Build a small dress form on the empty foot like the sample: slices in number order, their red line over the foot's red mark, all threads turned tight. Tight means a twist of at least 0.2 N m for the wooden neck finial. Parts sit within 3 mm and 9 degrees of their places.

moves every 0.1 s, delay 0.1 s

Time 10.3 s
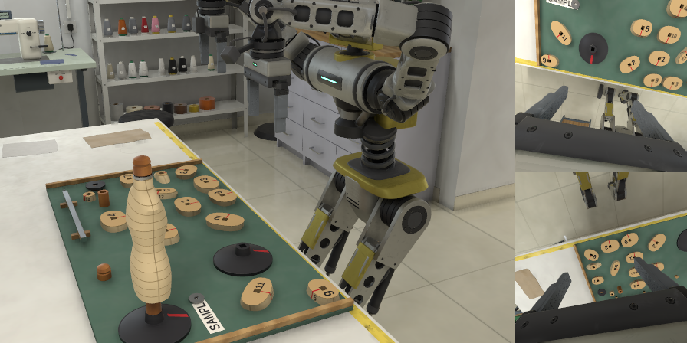C522 R472574607500600500542500409110e482532677 L505584520500600500458500591110e576538512

hold
B500500503
B500500510
B500500519
B500500529
L501500499 B500500538
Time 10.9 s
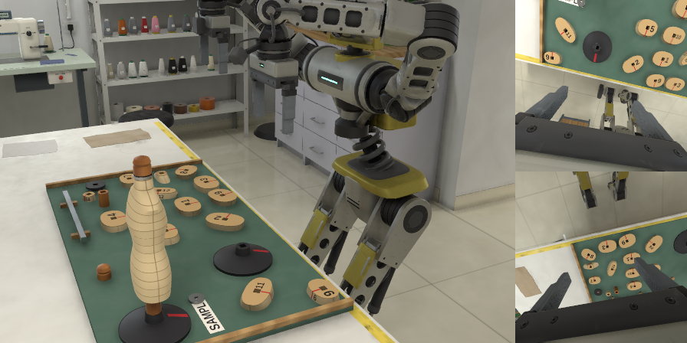C522 R473574603500600500545500411110e481532674 L509584518500600500454500589110e579538513

R500500499 B500500547
B500500554
R501500499 B500500561
B500500567
L501500500 B500500572
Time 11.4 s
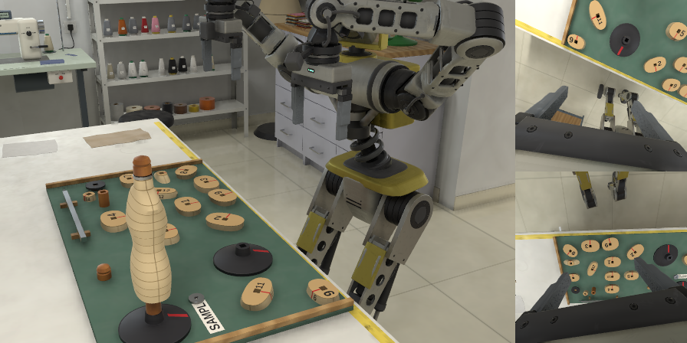C522 R480574583500600500562500422110e474532657 L532584508500600500437500578110e601538516

B500500575
B500500578
R500500500 B500500580
B500500580
B500500579
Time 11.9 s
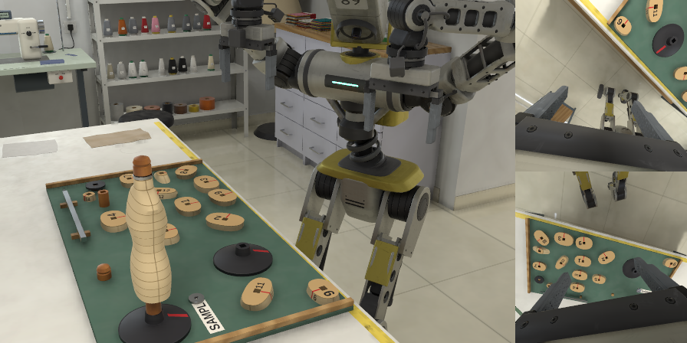C522 R497574558500600500583500444110e469532627 L569584502500600500417500556110e631538529

B500500576
B500500573
B500500569
B500500563
B500500556
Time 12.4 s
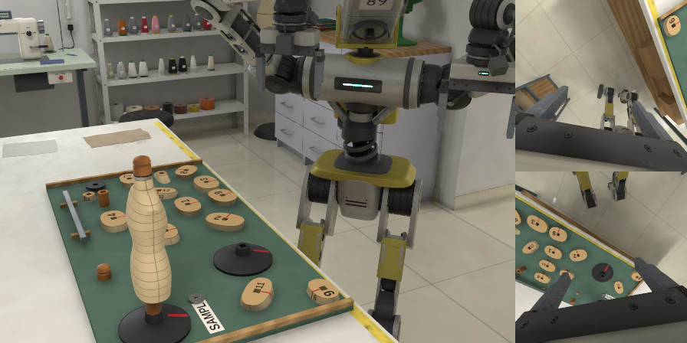C522 R519574540500600500595500469110e473532598 L604584506500600500405500531110e657538551

B500500549
L499500500 B500500542
R499500500 B500500533
B500500523
B500500513
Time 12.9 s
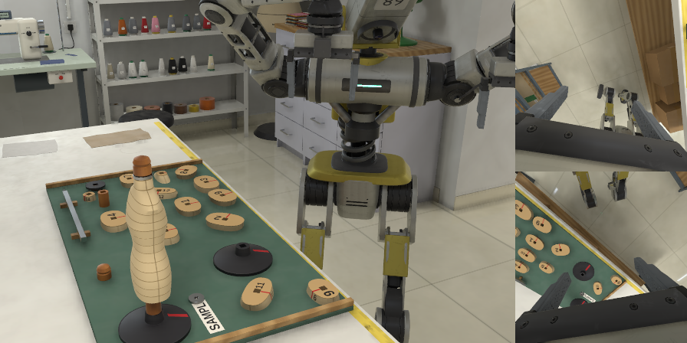C522 R533574533500600500599500485110e480532581 L623584513500600500401500515110e669538567

R499500501 L499500499 B502500505
B510500500
L499500499 B524500499
B538500500
B549500501
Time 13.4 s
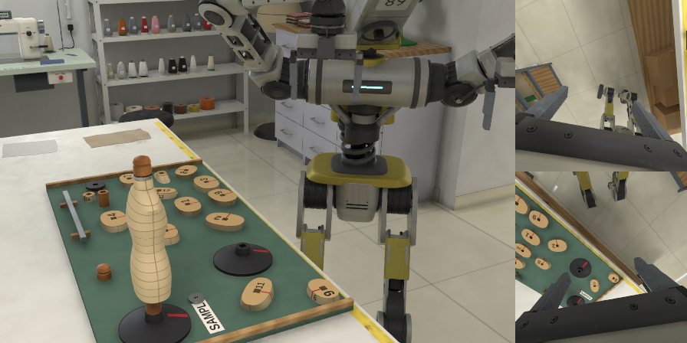C522 R533574527500600499599500486110e480532575 L624583507500600500401500514110e669538564

B556500501
B559500500
B557500500
B550500500
B540500501
